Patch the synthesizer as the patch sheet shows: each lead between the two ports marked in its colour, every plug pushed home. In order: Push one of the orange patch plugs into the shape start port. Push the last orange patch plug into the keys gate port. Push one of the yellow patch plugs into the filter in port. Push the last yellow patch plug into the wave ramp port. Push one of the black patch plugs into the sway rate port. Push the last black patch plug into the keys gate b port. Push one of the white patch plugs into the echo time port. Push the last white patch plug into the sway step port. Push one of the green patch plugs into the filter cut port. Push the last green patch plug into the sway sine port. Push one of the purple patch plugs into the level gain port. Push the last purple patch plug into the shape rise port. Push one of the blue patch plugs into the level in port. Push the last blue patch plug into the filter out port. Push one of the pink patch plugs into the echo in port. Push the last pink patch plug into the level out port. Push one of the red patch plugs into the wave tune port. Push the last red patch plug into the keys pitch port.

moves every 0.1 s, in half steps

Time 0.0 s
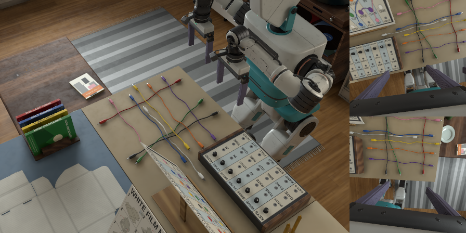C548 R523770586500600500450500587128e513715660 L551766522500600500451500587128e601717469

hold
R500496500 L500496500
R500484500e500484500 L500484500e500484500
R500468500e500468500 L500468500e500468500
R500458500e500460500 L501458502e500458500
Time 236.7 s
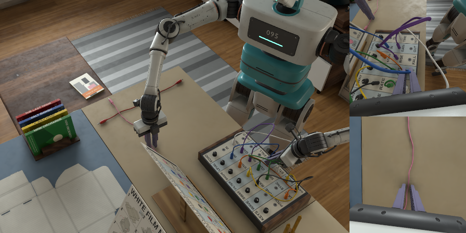C548 R473830503500600500584500554017e489729568 L590814475461586533566501576011e687736469

R500506500500502500483
hold
R500506500500500500500
hold
hold
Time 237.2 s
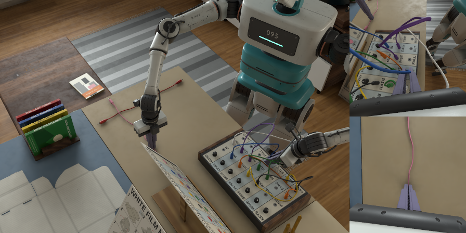C548 R474830503500600500585500553003e489729568 L590814475461586533565501576011e687736469

hold
R498498501
R498486501
R500462500
R500434500
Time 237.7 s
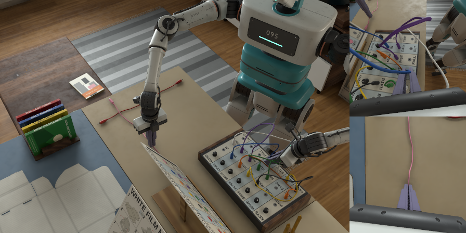C548 R473824503499600500584501554003e488726569 L590814475461586533565501576011e687736469

R500414500500498500500
R500404500497494499500
R501398497494488501500e491440531
R499398498491482500500e492440535
R499400498489478501500e491450542
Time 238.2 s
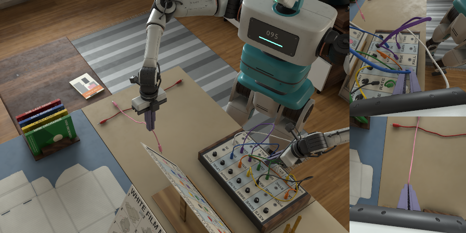C548 R473800503499600495579504561003e485710578 L590814475461586533565501576011e687737469

R499402498486474503500e490460547
R499406498484470503500e491466551
R499412498483468502500e492472548
R499416498483468502500
R501416497484470503500
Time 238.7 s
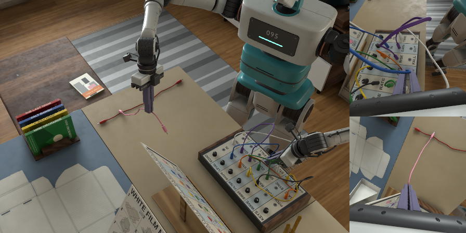C548 R473771503500597477556519580003e483701592 L590814475461586533565501576011e687737469

R501414497484470503500
R501414497484468503500
R501414497482468504500
R501414497482470504500
R501414497483470502500e504484518
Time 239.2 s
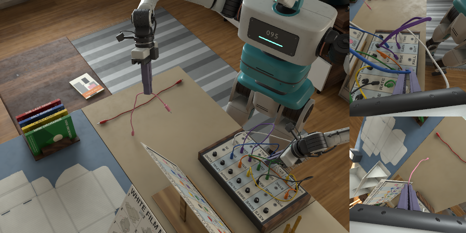C548 R474746502506592461529536589003e482698601 L590814475461586533565501576011e687737469

R501414497483468502500
R501416497484470503500
R500424500487472504500
R502440499488478503500
R502462499492486502500
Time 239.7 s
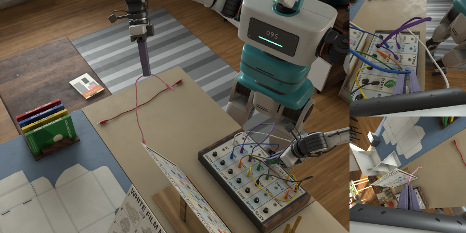C548 R474726502514586451505548587003e483695603 L590814475461586533565501576011e687737469

R502480499496492500500
R499492498
hold
hold
R500502500
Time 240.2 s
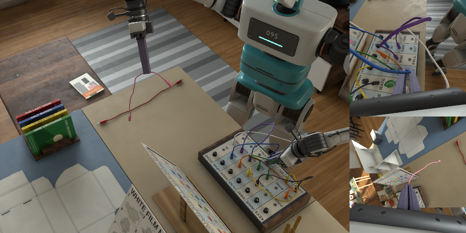C548 R474724502516586451503549587003e483694602 L590814475461586533565501576011e687737469

hold
hold
hold
hold
hold
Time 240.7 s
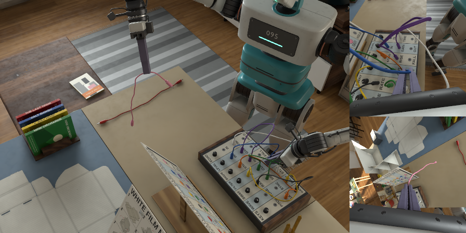C548 R474725502516586451503549587003e483694602 L590814475461586533565501576011e687737469

hold
hold
hold
hold
hold
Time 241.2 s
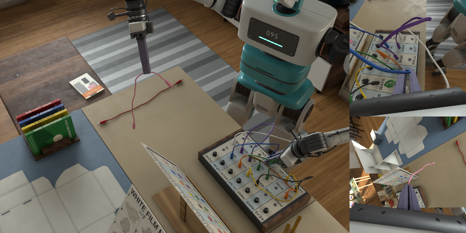C548 R474725502516586451503549587003e483694602 L590814475461586533565501576011e687737469

hold
hold
hold
hold
hold
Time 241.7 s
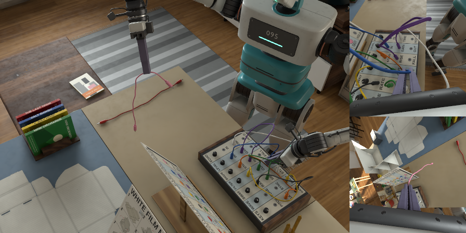C548 R474725502516586451503549587003e483694602 L590814475461586533565501576011e687737469

hold
hold
hold
hold
hold
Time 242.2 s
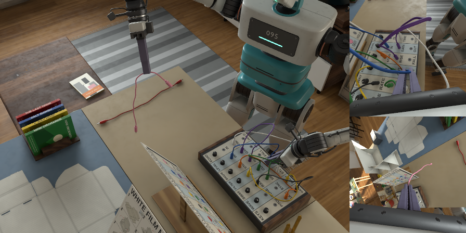C548 R474725502516586451503549587003e483694602 L590814475461586533565501576011e687737469

hold
hold
hold
hold
hold
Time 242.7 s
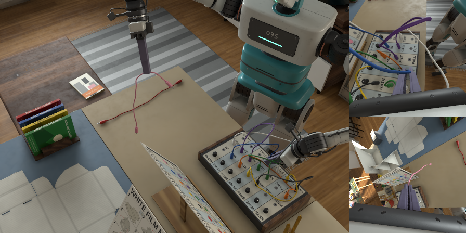C548 R474725502516586451503549587003e483694602 L590814475461586533565501576011e687737469

hold
hold
hold
hold
hold
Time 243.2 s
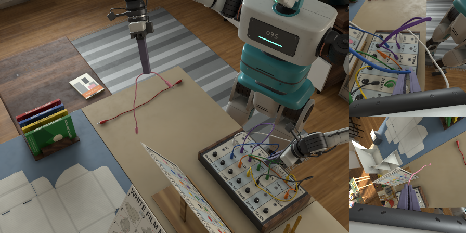C548 R474725502516586451503549587003e483694602 L590814475461586533565501576011e687737469

hold
hold
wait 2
L500504500500500500510
L500504500500500500508
hold
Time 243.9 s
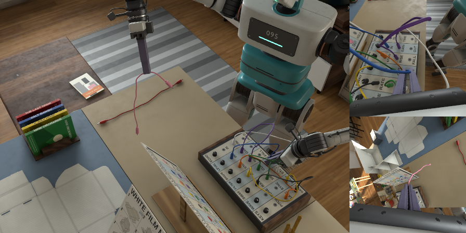C548 R474725502516586451503549587003e483694602 L590814475461586533565501576011e687737469

hold
L500502500
R504496500 L502490499
R509490500498498501500 L503480496
R518480500496494502500 L506460495
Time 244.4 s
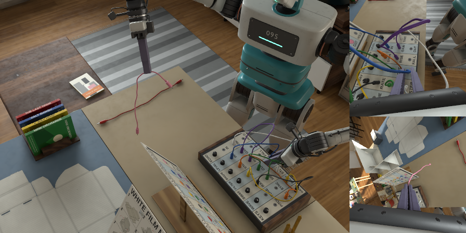C548 R475724502516585450503550587003e483694603 L590812475461586533565501576019e688736469

R526470499496492500500 L510436493
R535460499494490501500 L508418494
R542454500494490501500 L505408496
R549450501494488501500e511478504 L502402499e502470499
R555446500492486502500 L500402500e498468496
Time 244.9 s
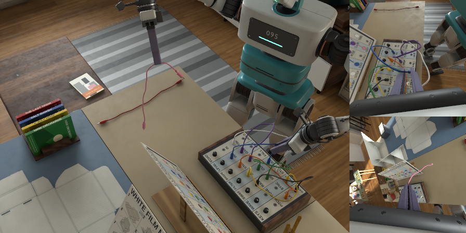C548 R484714502519583448495554584003e485690603 L592792473461586533565501576019e691729470

R564440498492484502500 L500402500
R572436498491482500500 L498402501
R579436497489482501500 L496404502
R582438500490482503500 L493404503500502500526
R587444500490482503500 L474414510
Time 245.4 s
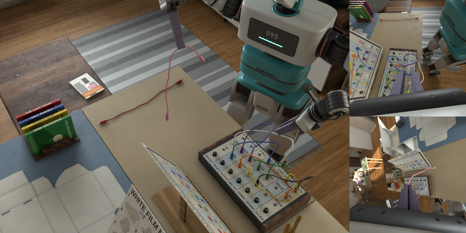C548 R503697501526579444481561577003e489684602 L591764474461586533565501576019e688723468

R590448498489482501500 L448430521502500499500
R592456497491484500500e517474494 L426448527e426472471
R595460498491484500500 L415464530e421470474
R595466498492486502500 L412472534500498500500
R590470498492488502500 L412474534
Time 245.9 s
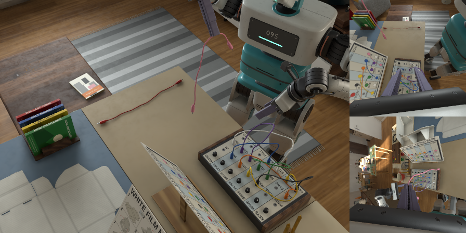C548 R532683501534574442468567567003e494677599 L571747481462586533565500576045e667715461

R580476499494488501500 L417474531
R566480499494490501500 L425476528
R555486500496492500500 L443482521
R547490500496494500500 L464490513500498500500
R539492499497494499500 L483494506
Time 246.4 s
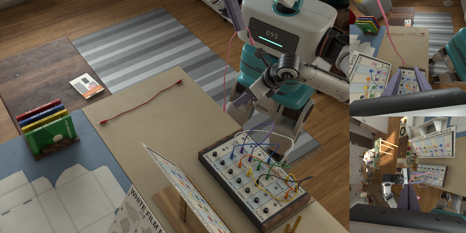C548 R550678501538571442461570560003e497673596 L554742488462587533565499576045e649711460

R531494500497496499500 L495498503
R521496498497498499500
R513496500
R505498502500498500500
Re504496505
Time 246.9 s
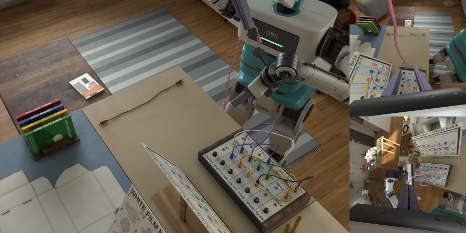C548 R555677501540570441460571558003e499672594 L553742488462586533565500576045e648711460

hold
hold
hold
hold
hold
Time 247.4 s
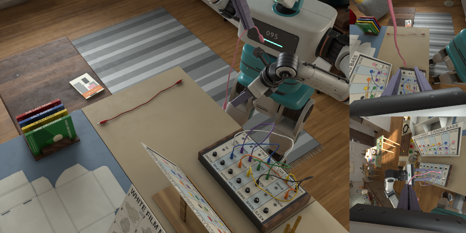C548 R555677501540571442460571558003e499672595 L553742488462586533565500576045e648711460

hold
L496506500498500501500e498494501
L490514503
L483524506498500501500
L476534510496500502489
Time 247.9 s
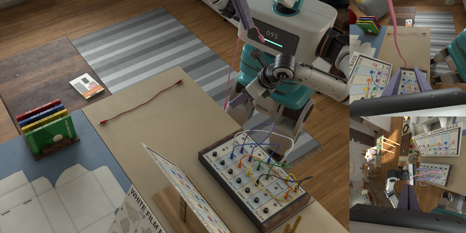C548 R555677501540571442460571558003e499672595 L551745489461587532565501576045e647711460

L470538512496500502500
L471536514496500502500
L474528515
R502500499 L480520514498500501500
L486514509
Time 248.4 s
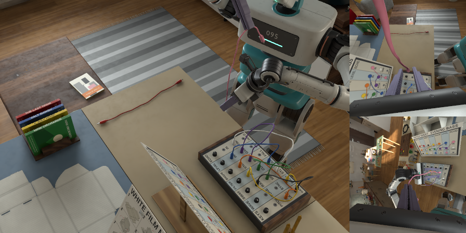C548 R555677501540571442460571558003e499672595 L544753492461587529565504576034e641714460

L494508505
L496502502
hold
hold
L500500500500500500466
hold
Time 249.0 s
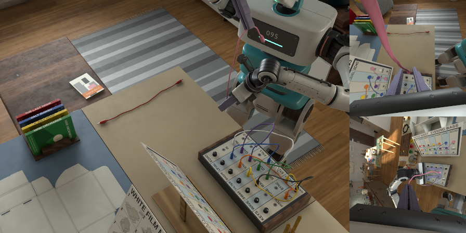C548 R556677501540571442460571558003e499672595 L542754493461587529565504576034e640715460

hold
hold
hold
hold
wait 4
R500510500
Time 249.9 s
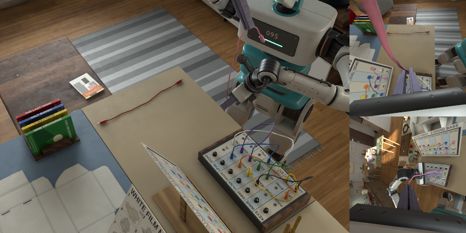C548 R556677501540571442460571558003e499672595 L542754493461587529565504576011e640715460

R500524500 L502500499
R498546501 L509508496504500498500
R498566501 L517520494505498497500
R500580500 L521546492506498499500e529522495
R500590500 L521574492506498499500e529534495
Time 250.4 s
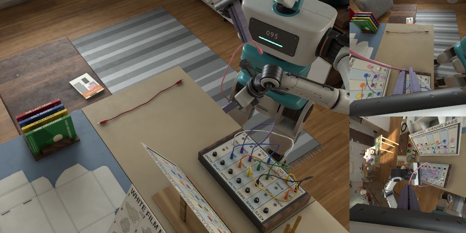C548 R555691501540570441460571558003e493678598 L546760492461587532564501577011e644718459

R500594500 L513592494e522544496
R500594500e489518505 L504602498e511546499
R500594500e481530511 L500606500e504546500
R501594502e479536508 L500604500
R498596501e482532504 L500604500
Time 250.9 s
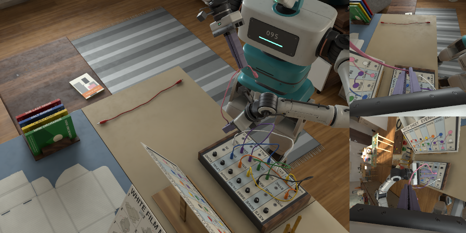C548 R556718501540570441460571558003e487687601 L547788492461586533564499577011e648730459

R498592501 L500598500
R501584502 L500576500
R501572502 L502550499
R500550500 L500528500
R500530500 L499516498
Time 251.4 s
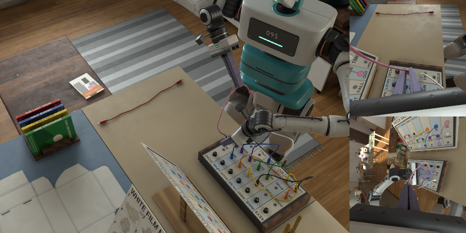C548 R556739501540570441460571558003e484694601 L547806492461586533564499577011e647739460

L499508498
R500504500
R500500500
hold
L500500500
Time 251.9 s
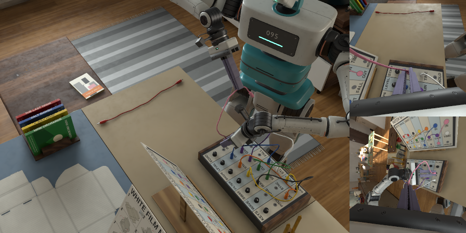C548 R556741501540571442460571558003e484694601 L547807492461586533564499577011e647740460

L500502500
L500506500
L500510500
L500512500
L501512502
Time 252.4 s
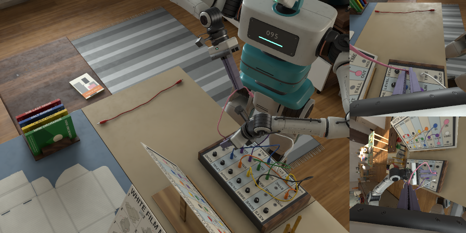C548 R556741501540571442460571558003e484694601 L547809491461586533564499577011e647741460

L501512502
L500510500
L500508500
hold
L500506500
hold
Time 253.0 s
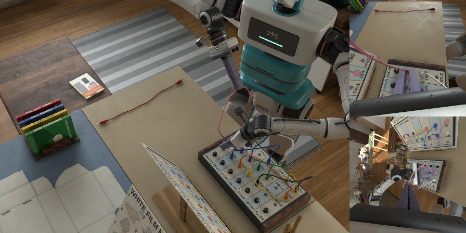C548 R556741501540571442460571558003e484694601 L547811492461586533564499577011e647742461

hold
L500508500
L500512500
L500520500
L500522500
L500524500499500498500
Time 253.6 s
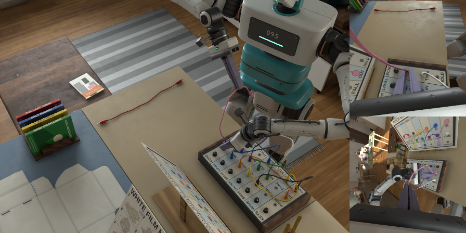C548 R556741501540571442460571558003e484694601 L547813492461586533564500577011e647742461

L500526500
hold
hold
L502510499
L503504501
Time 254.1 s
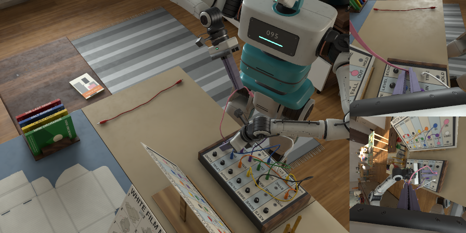C548 R556741501540571442460571558003e484694601 L547813492461586533564499577011e647743461

hold
L500502500
hold
hold
L502502499500500500510
L502502499500500500508
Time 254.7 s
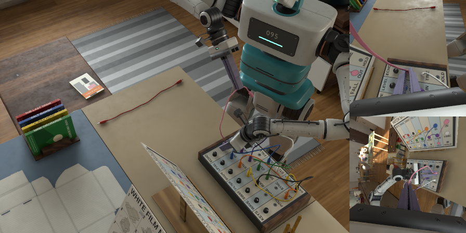C548 R555741501540571442460571558003e484694601 L547813492461586533564499577011e647743461

hold
hold
hold
L498500501
L498498501
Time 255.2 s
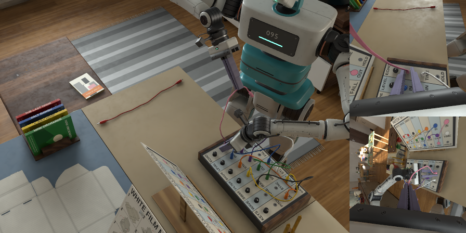C548 R556741501540571442460571558003e484694601 L547814492461586533564499577019e647743461

L502488499
L505472496e506480495
L507446492
L510422493
L506406495
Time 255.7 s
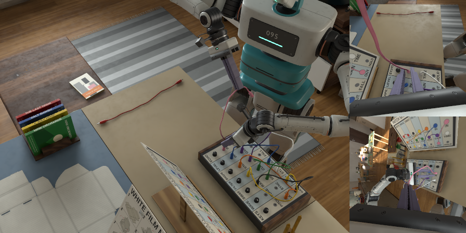C548 R556741501540571442460571558003e484694601 L549802490461586532563500577019e649737460

L504400498
L504398498e502448495
L506396495
L514398489
L523402484503500496526
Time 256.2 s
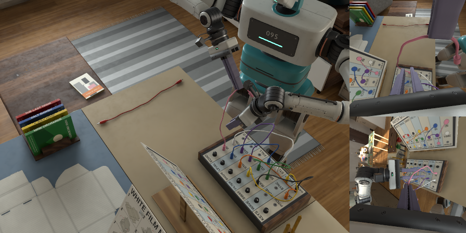C548 R555741501540570442460571558003e484694601 L551773489461586532564500577019e651724458

L533410495508504489500
L540420509515506481500
L542440522519508475500e481468502
L539458530522510472500e470474503
Re503492501 L537468535523510469500
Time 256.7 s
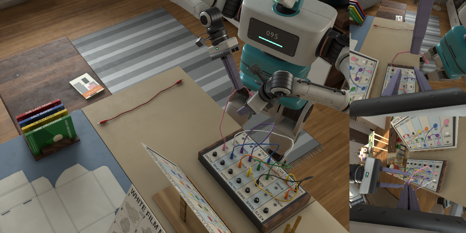C548 R556741501540571442460571558003e484694601 L561753492479586546566477572045e648715459

L536470534522508472500
L535474532521508474500
L532476529519508475500
L520482519514504482500
L512490512508502489500
